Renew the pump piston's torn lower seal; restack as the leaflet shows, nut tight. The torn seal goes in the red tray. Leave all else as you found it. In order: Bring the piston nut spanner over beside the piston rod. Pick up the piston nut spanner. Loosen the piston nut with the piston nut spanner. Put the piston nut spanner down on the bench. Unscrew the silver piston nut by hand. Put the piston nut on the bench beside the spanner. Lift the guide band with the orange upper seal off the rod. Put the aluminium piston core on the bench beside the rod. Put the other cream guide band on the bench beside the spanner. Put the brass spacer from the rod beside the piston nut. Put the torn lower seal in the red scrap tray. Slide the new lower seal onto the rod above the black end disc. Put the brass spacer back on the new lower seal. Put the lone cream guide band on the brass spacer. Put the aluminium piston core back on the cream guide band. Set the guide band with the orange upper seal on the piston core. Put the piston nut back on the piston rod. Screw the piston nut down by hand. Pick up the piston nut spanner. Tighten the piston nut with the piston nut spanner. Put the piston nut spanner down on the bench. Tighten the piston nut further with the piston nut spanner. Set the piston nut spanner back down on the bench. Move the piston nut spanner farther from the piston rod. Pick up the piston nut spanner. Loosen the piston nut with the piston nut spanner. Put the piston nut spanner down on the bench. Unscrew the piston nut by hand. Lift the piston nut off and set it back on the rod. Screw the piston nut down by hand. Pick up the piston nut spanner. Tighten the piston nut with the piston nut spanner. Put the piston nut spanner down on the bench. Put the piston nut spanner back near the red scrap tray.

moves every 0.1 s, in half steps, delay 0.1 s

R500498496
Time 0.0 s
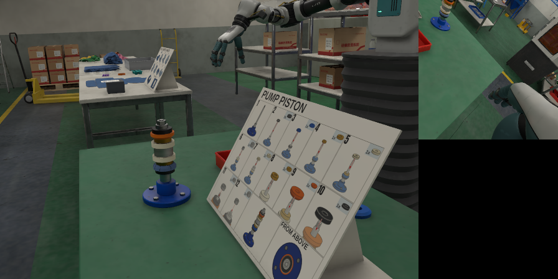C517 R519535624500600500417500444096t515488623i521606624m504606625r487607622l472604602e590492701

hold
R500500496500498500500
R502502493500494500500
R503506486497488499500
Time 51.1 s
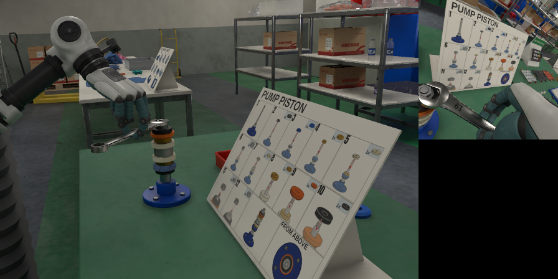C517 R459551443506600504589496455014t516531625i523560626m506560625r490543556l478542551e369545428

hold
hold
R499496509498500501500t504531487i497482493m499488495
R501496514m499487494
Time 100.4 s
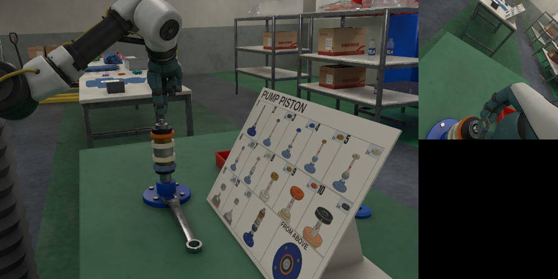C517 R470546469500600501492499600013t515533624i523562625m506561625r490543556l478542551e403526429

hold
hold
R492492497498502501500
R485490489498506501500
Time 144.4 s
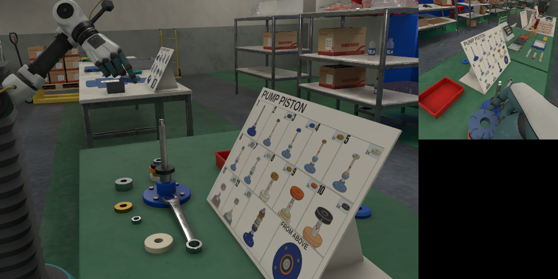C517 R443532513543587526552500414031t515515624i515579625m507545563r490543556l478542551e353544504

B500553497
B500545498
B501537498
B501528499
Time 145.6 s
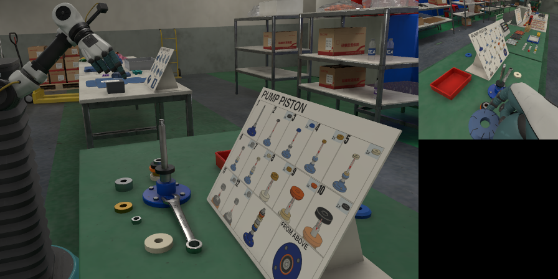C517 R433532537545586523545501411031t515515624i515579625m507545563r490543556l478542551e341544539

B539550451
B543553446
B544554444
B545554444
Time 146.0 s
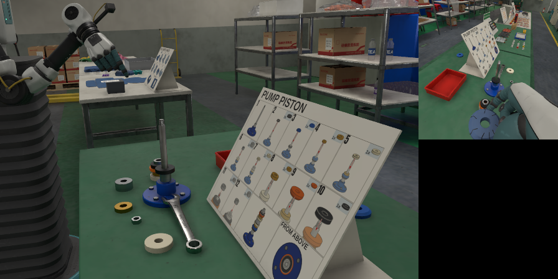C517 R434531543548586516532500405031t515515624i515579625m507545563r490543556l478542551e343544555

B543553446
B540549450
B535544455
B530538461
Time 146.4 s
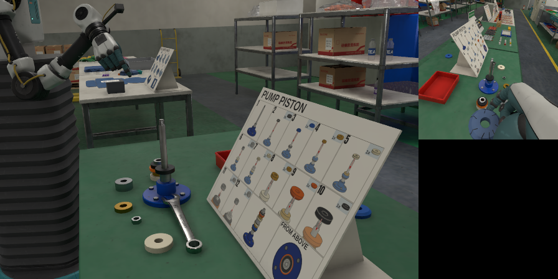C517 R437532548549587509518500402031t515515624i515579625m507545563r490543556l478542551e348544573

B523530469
B516521479
B509512489
B504505495
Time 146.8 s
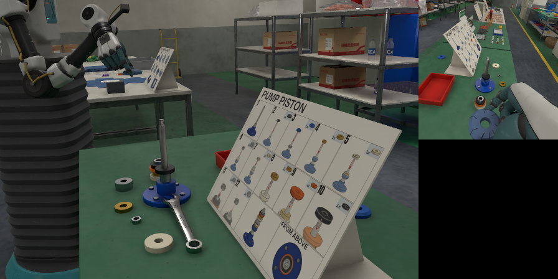C517 R439532550550587505510500400031t515515624i515579625m507545563r490543556l478542551e352544583

B503503497
B506506495
B510511492
B513515489
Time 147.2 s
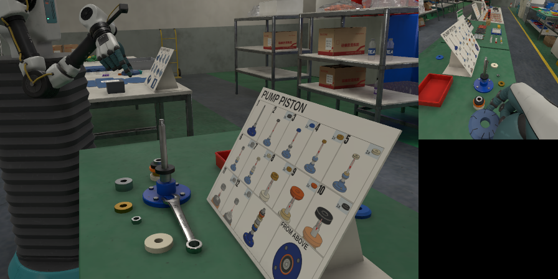C517 R438532549550586505508501400031t515515624i515579625m507545563r490543556l478542551e353544585

B516519486
B520523483
B524527480
B527529477
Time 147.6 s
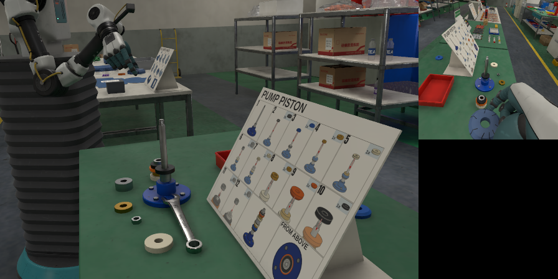C517 R442532553550586502504500400031t515515624i515579625m507545563r490543556l478542551e358544592

B530532475
B533536472
B535539470
B538541468
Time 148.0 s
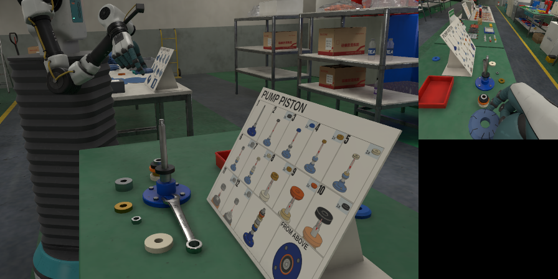C517 R448532557550586499497500400031t515515624i515579625m507545563r490543556l478542551e367544601

B540543466
B543547464
B545549462
B547550461
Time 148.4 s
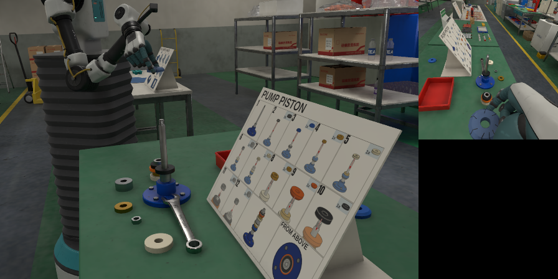C517 R457532562550586494487500401031t515515624i515579625m507545563r490543556l478542551e380544614

B549552459
B551554458
B553556456
B553556456
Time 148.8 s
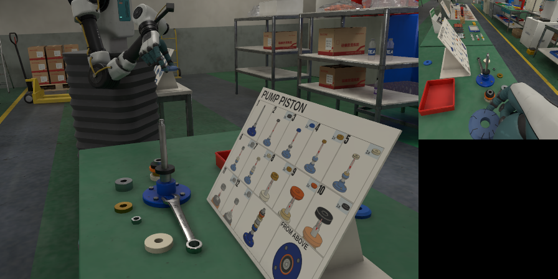C517 R468532567549586488475500403031t515515624i515579625m507545563r490543556l478542551e397544627

B553557456
B555558455
B556558454
B555558454
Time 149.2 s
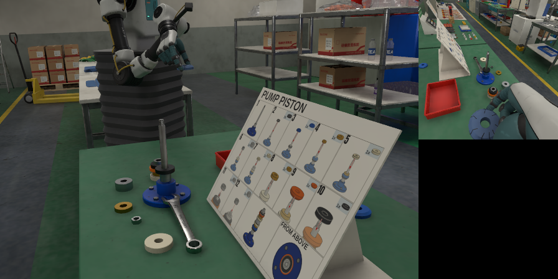C517 R480532571547586482463500407031t515515624i515579625m507545563r490543556l478542551e417544639

B555558454
B554558455
B554557455
B554557455
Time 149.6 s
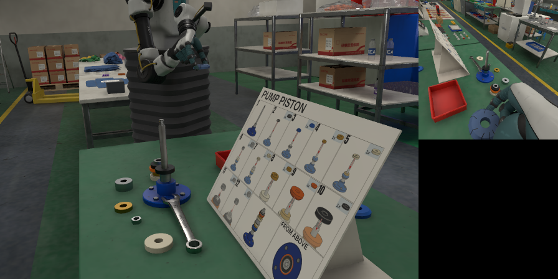C517 R494532573544586476452500412031t515515624i515579625m507545563r490543556l478542551e440544649

B553555456
B550554458
B549552460
B547550461
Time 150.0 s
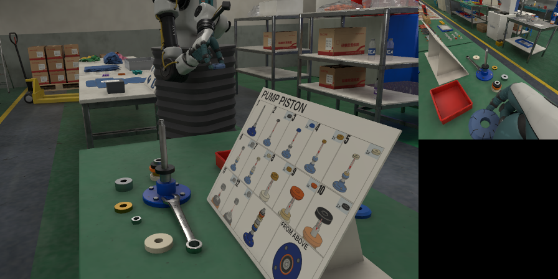C517 R506532573541587471441500419031t515516624i515578625m507545563r490543556l478542551e462544655

B545548462
B543547463
B542545465
B539541468
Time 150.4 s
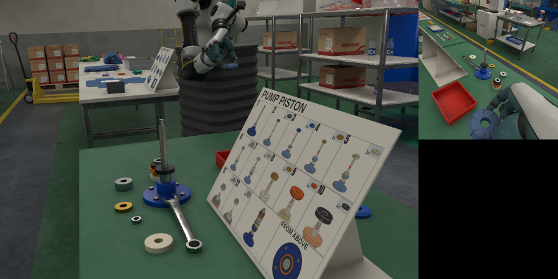C517 R517532572537587466433500426031t515516624i515578625m507545563r490543556l478542551e482544658

B536539470
B533536472
B529533475
B527530477
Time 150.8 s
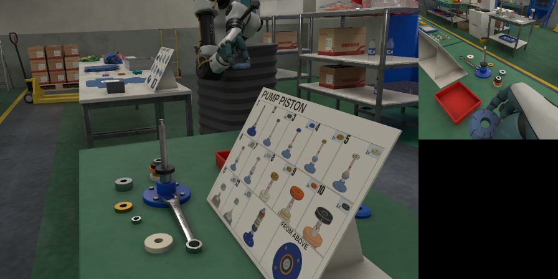C517 R526532570534587464427500432031t515516624i515578625m507545563r490543556l478542551e499544659

B524526479
B521523482
B517519485
B514516489
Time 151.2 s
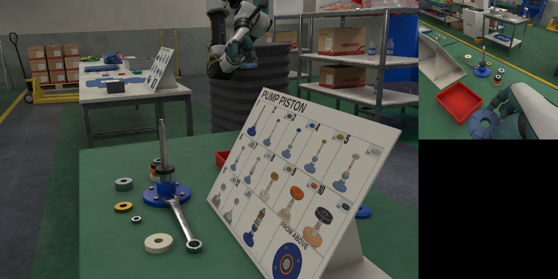C517 R531532569532587462423500436031t515516624i515578625m507545563r490543556l478542551e510544659

B510511491
B507508494
hold
B504504496
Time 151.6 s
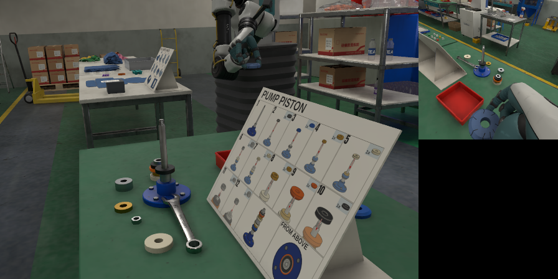C517 R533532568531587461422500438031t515516624i515578625m507545563r490543556l478542551e515544659

B509509490
B517517480
B526525471
B534533463
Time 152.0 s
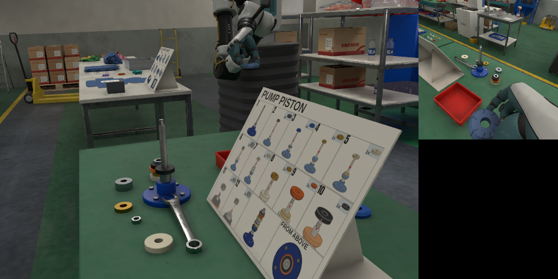C517 R533532568530586459419500442031t515516624i515578625m507545563r490543556l478542551e523544659

B541539456
B546543451
B550545447
B552547444
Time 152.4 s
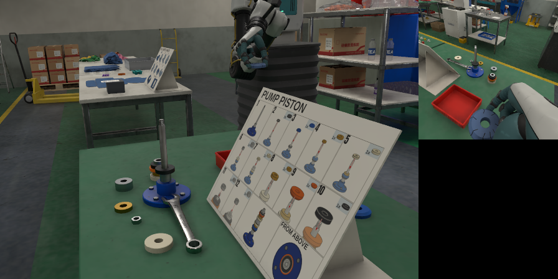C517 R538532564524586456413500452031t515516624i515578625m507545563r490543556l478542551e534544657

B552547443
B549546446
B546543450
B542539455
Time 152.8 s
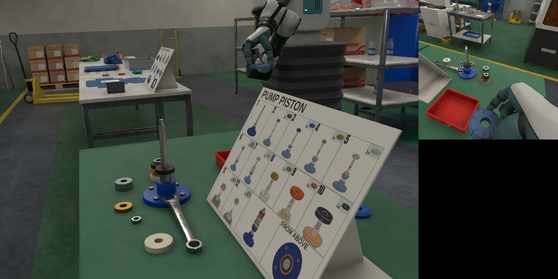C517 R540532559517587453406500466031t515516624i515578625m507545563r490543556l478542551e550544651

B536533461
B529527468
B520519477
B511511487
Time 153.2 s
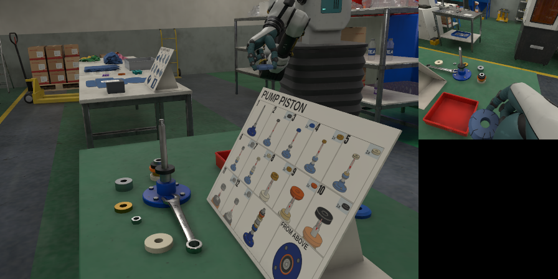C517 R542532555512587452403500476031t515516624i515578625m507545563r490543556l478542551e562544646

B505504495
B504501500
B509501500
B515503499
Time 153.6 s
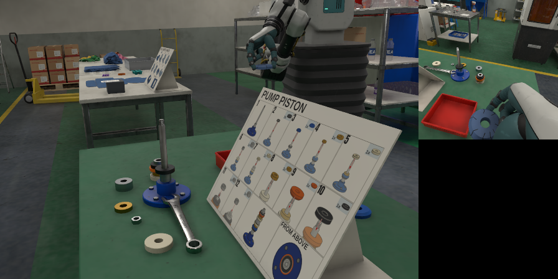C517 R541532555512586451403500478031t515516624i515578625m507545563r490543556l478542551e565544643

B521505499
B526506499
B531506498
B536507498
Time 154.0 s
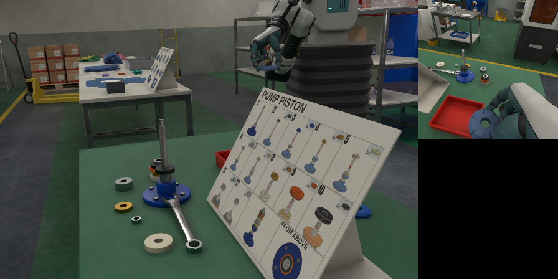C517 R545532544511586451402500478031t515516624i515578625m507545563r490543556l478542551e568544633

B540508498
B543509497
B546509497
B548510497
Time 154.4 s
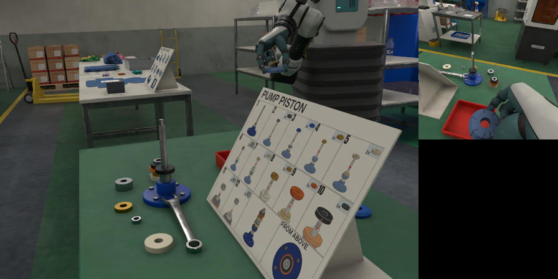C517 R547532530511586451402500479031t515516624i515578625m507545563r490543556l478542551e571544621

B550510497
B552510497
B553510497
B554511497
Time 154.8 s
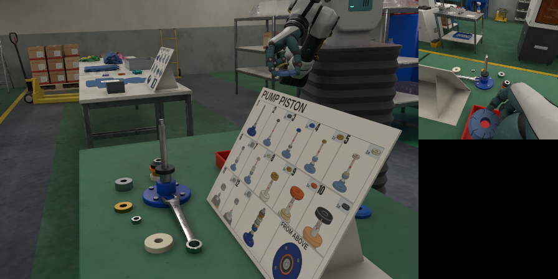C517 R551532510511586451402500479031t515516624i515578625m507545563r490543556l478542551e576544602

B553511497
B552510497
B550510497
B549510497
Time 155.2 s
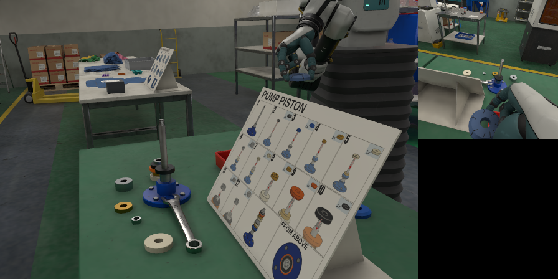C517 R555532489510587451402500480031t515516624i515578625m507545563r490543556l478542551e581544581

B546509497
B544508497
B540508498
B535507498
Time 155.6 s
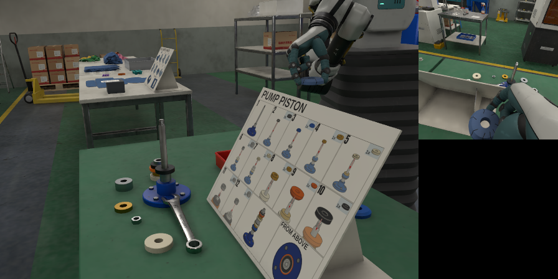C517 R558532472510587451402500481031t515516624i515578625m507545563r490543556l478542551e585544562

B530506498
B526505498
B521505499
B516503499
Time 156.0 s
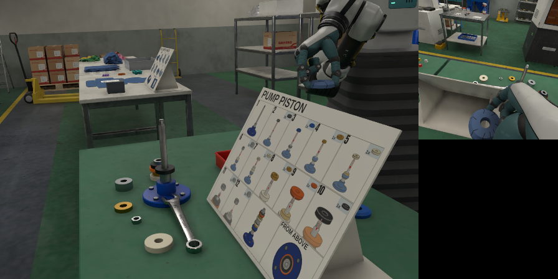C517 R561532460509587451402500482031t515516624i515578625m507545563r490543556l478542551e587544550

B510502499
Rt503526495
hold
hold
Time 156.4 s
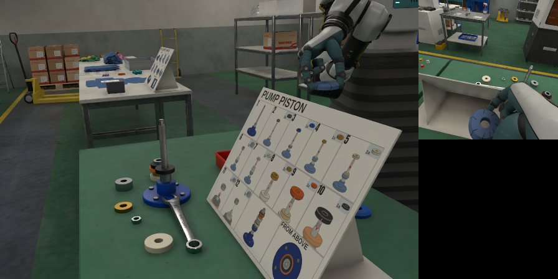C517 R561532456509587451402500482031t516515624i515578625m507545563r490543556l478542551e588544545

hold
hold
hold
R497506508500504500500
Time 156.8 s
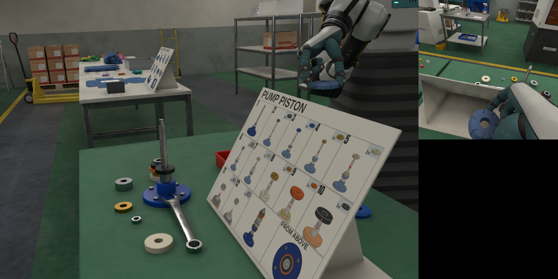C517 R561532457509586451402500482031t516515624i515578625m507545563r490543556l478542551e588544545

R487516522503508501500
R473534545504516500500
R462546562507522502500
R453560577507528502500
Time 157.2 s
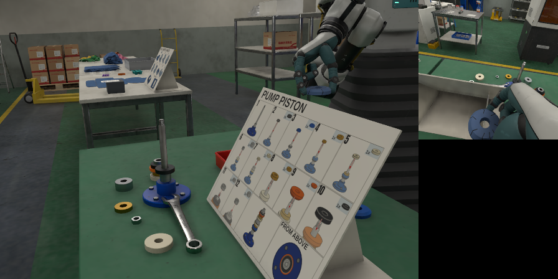C517 R557537462506588452401500489031t516515625i515578625m507545563r490543556l478542551e586545549

R450562580507528502500
R448566581508530499500
R446566581508530499500
R448566581508530499500
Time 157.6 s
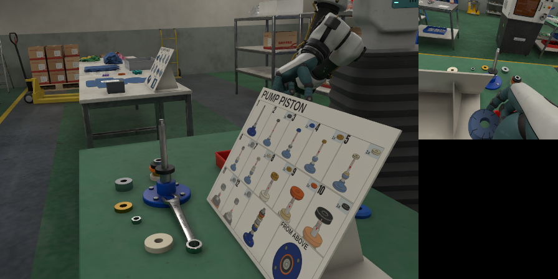C517 R547550478497590456400501508031t516515625i515578625m507545563r490543556l478542551e575545566

R448568581509530501500
R447568579510530498500t501526494
R447566579510530498500
R449562574507530497500
